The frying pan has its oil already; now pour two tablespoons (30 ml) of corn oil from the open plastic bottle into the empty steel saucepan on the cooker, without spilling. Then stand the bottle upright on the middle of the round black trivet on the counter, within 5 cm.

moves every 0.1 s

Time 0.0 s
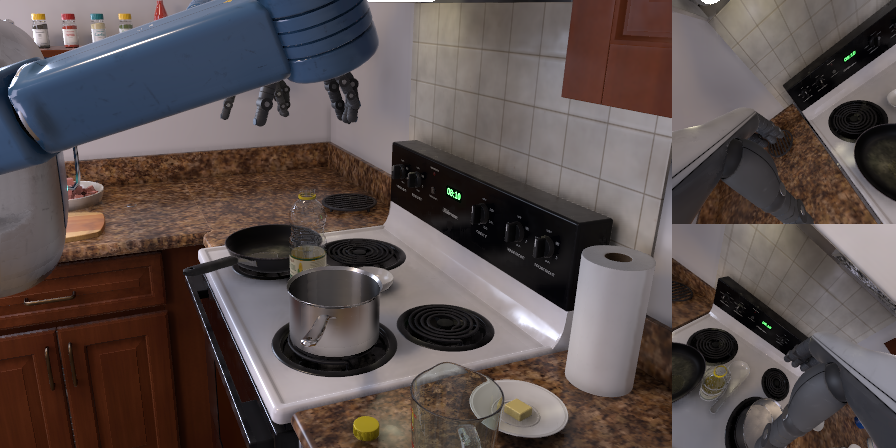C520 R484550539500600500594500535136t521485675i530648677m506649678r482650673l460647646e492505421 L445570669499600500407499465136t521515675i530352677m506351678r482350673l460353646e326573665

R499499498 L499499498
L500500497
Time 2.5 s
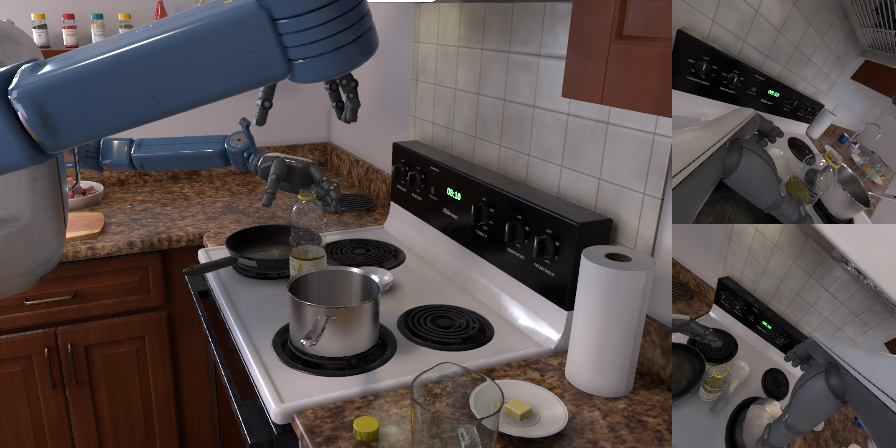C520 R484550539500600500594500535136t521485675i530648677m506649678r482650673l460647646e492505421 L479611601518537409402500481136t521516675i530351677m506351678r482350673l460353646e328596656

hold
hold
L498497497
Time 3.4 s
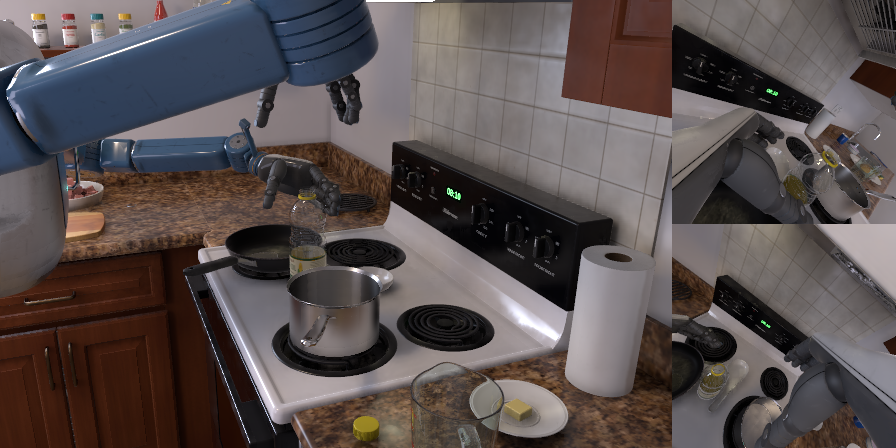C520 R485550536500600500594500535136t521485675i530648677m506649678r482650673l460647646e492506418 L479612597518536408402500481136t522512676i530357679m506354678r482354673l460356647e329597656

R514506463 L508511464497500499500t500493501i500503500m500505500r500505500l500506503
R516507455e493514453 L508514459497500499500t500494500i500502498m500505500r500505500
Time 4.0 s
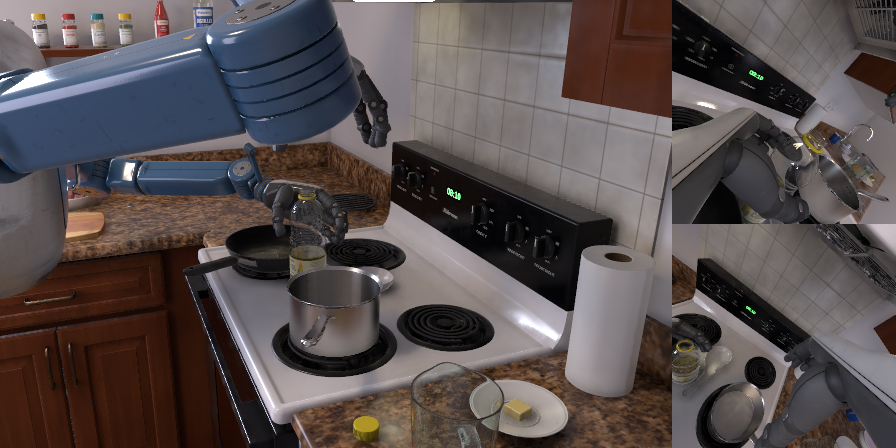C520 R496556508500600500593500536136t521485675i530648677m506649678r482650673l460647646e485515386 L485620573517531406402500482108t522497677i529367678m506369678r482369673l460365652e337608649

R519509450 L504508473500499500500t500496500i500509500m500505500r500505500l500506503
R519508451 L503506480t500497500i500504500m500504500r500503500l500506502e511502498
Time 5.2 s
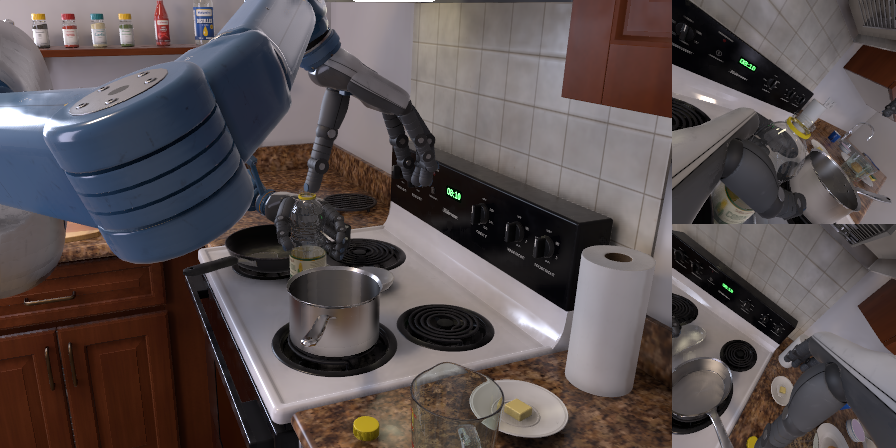C520 R510562474500600500593500536136t521484675i530648677m506649678r482650673l460647646e465528354 L487624563518531407402500481093t522490677i529376678m506376678r482376673l461373655e341609648

hold
R498498500 L498500501
R497498500
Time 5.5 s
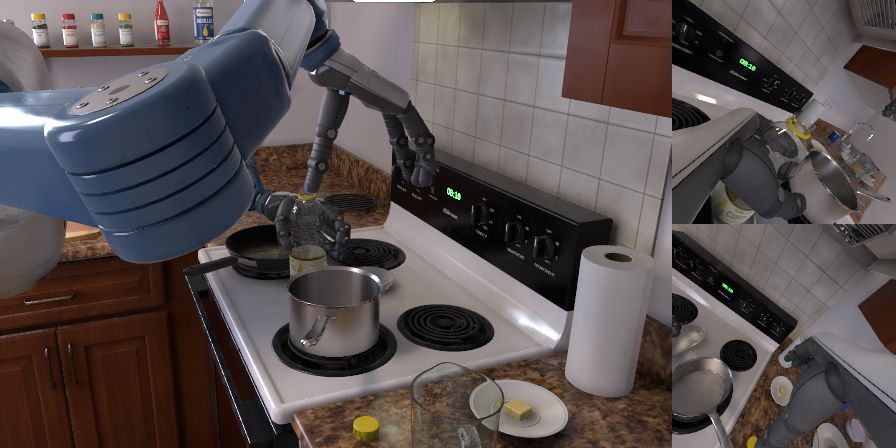C520 R510562474500600500593500536136t521484675i530648677m506649678r482650673l460647646e465528354 L487624563518531407402500481093t522490677i529376678m506376678r482376673l461373655e341609648

hold
hold
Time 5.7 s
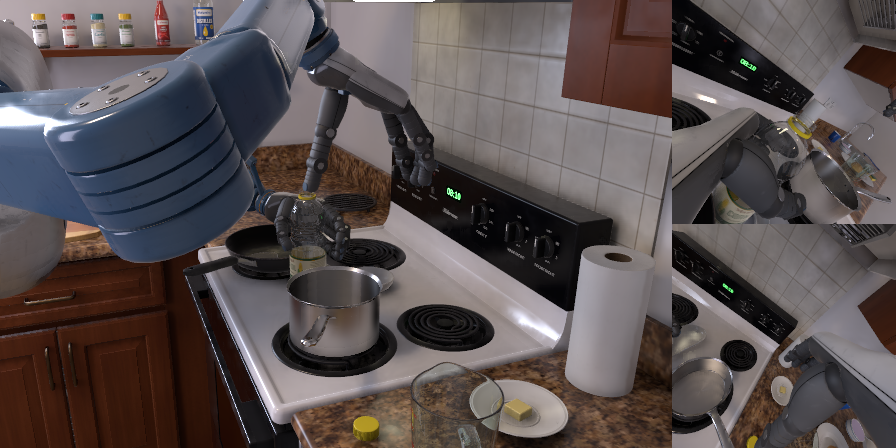C520 R509562475500600500593500536136t521484675i530648677m506649678r482650673l460647646e465528354 L487624563518531407402500481093t522490677i529376678m506376678r482376673l461373655e340609648

hold
R499499500 Lt500497500i500503500m500503500r500504500l500503500
Lt500496500i500505500m500505500r500505500l500505500
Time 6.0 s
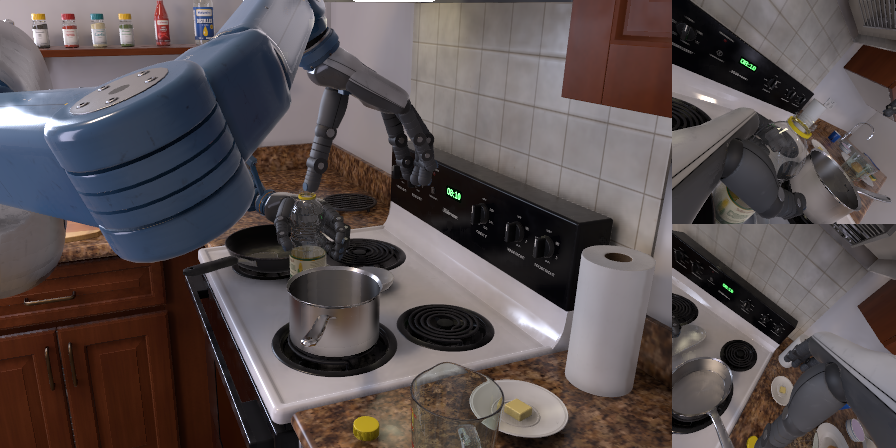C520 R510562475500600500593500536136t521484675i530648677m506649678r482650673l460647646e465528354 L487624563518531407402500481090t522489677i529378678m506377678r482378673l461376655e340609648

Lt500496500i500505500m500505500r500505500l500505500
Lt500496500i500505500m500505500r500505500l500504500
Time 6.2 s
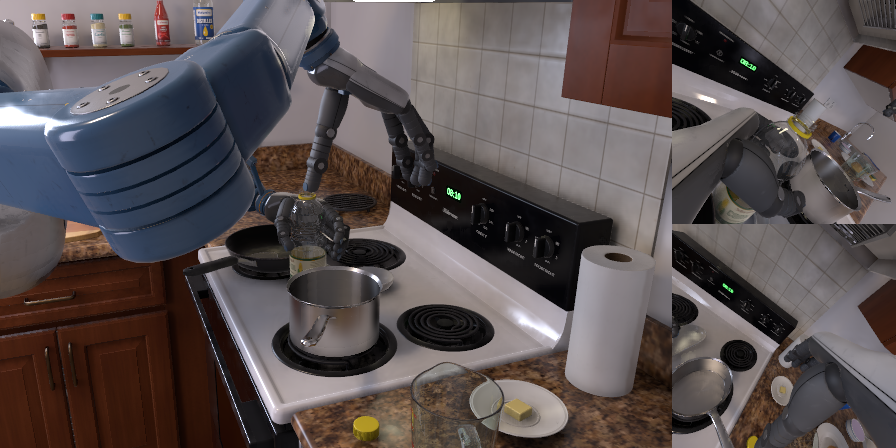C520 R510562475500600500593500536136t521484675i530648677m506649678r482650673l460647646e465528354 L487624563518531407402500481084t522487677i529382678m506381678r482381673l461379655e340609648

Lt500496500i501505500m500505500r500505500l500505500
Lt500496500i501505500m500505500r500505500l500504500
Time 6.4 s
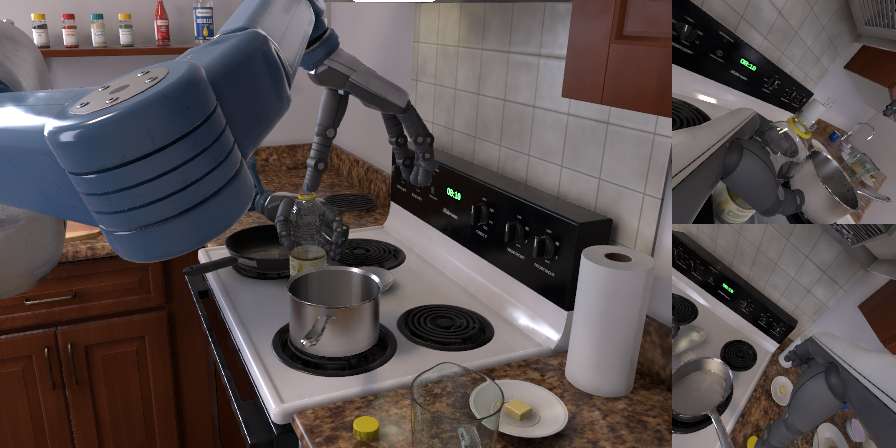C520 R510562475500600500593500536136t521484675i530648677m506649678r482650673l460647646e465528354 L487624563518531407402500481078t522484677i530385678m506384678r482384673l461383655e340609648

Lt500496500i500505500m500505500r500505500l500504500
Lt500496500i500505500m500505500r500505500l500504500
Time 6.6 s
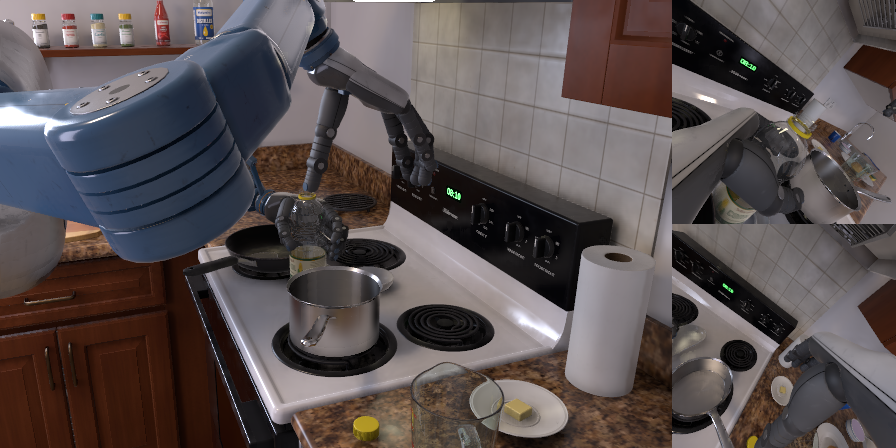C520 R510562475500600500593500536136t521484675i530648677m506649678r482650673l460647646e465528354 L487624563518531407402500481073t522481677i530388678m506387678r482388673l461385655e340609648

Lt500496500i500505500m500505500r500505500l500504500
Lt500496500i500505500m500505500r500505500l500504500
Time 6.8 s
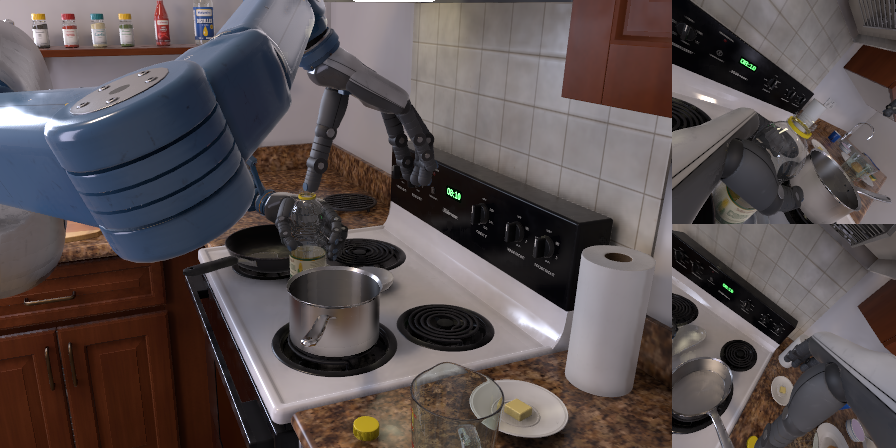C520 R510562475500600500593500536136t521484675i530648677m506649678r482650673l460647646e465528354 L487624563518531407402500481067t522479677i530391678m506391678r482391673l461388655e340609648

Lt500496500i500505500m500505500r500505500l500504500
Lt500496500i500505500m500505500r500505500l500504500
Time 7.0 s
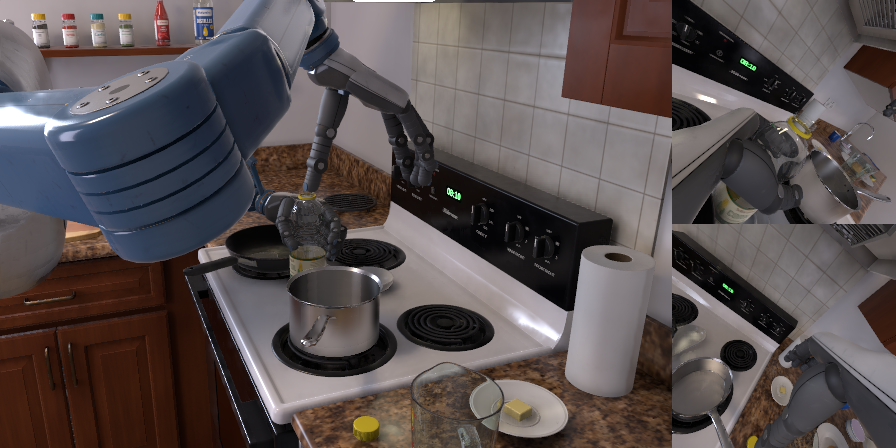C520 R510562475500600500593500536136t521484675i530648677m506649678r482650673l460647646e465528354 L487624563518531407402500481061t522477677i530395678m506394678r482394673l461390655e340609648

Lt500495500i500505500m500505500r500505500l500504500
Lt500495500i500505500m500505500r500505500l500499500
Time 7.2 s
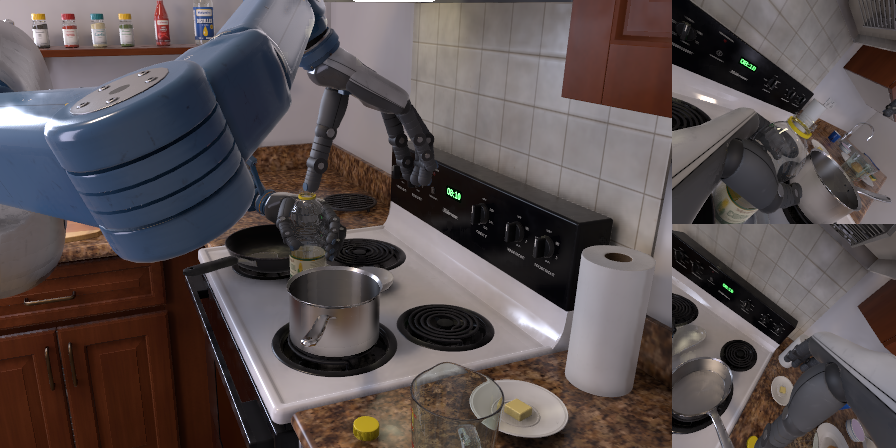C520 R510562475500600500593500536136t521484675i530648677m506649678r482650673l460647646e465528354 L487624563518531407402500481055t522474677i530398678m506397678r482398673l461392655e340609648

L499499500t499500500i500505500m500505500r500505500
Li500505500m500505500r500505500l500499500
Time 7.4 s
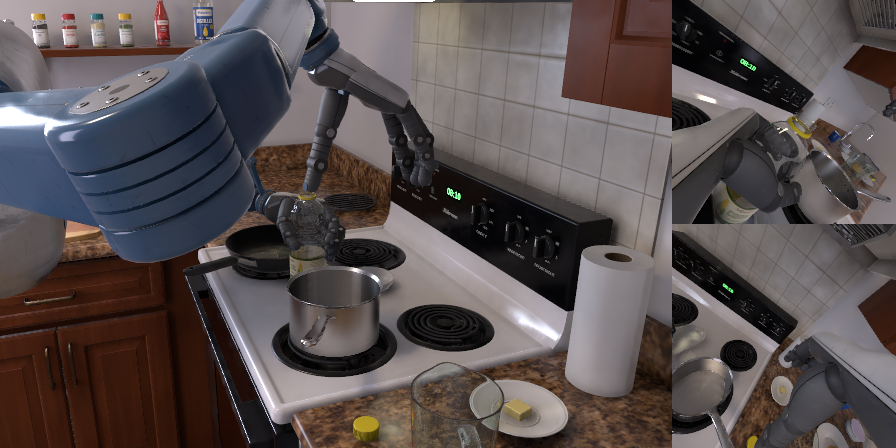C520 R510562475500600500593500536136t521484675i530648677m506649678r482650673l460647646e465528354 L487624563518531407402500481051t521474677i530401678m506401678r482401673l461390655e340609648

Lt500502500i500505500m500505500r500505500
Li500505500m500505500r500505500
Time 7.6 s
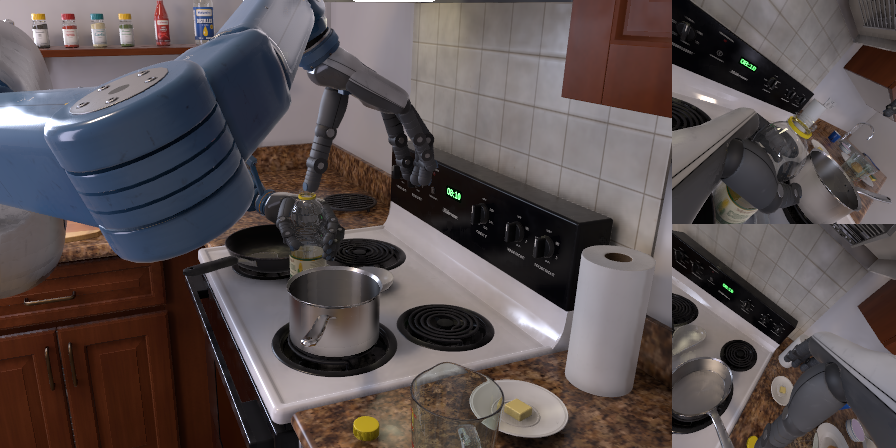C520 R510562475500600500593500536136t521484675i530648677m506649678r482650673l460647646e465528354 L487624563518531407402500481049t521475677i530405678m506404678r482404673l461390655e340609648

Li500505500m500505500r500505500
Li500505500m500505500r500505500
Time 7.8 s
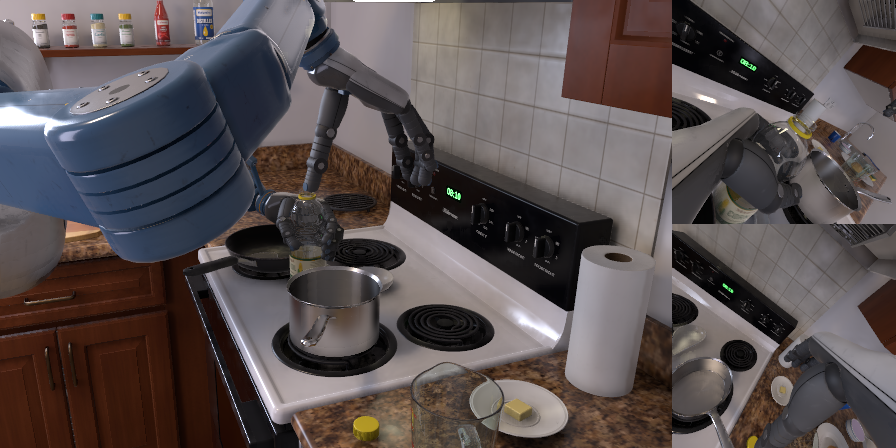C520 R510562475500600500593500536136t521484675i530648677m506649678r482650673l460647646e465528354 L487624563518531407402500481046t521475677i530408678m506407678r482407673l461390655e340609648

Li500505500m500505500r500501500
Li500505500m500505500r500499500
